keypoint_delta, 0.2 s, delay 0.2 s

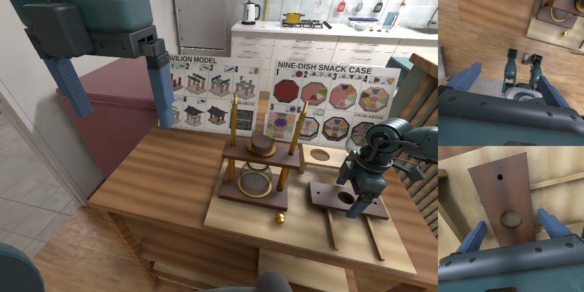R 349 450 324, 0 100 0, -23 0 -97, 100. L -123 126 219, 0 100 0, 97 0 -23, 110. Base. Camera 492, 0 64 77, 100 0 0

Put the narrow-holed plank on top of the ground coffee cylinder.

R500510499500500501501500501 L500500500 B500500500
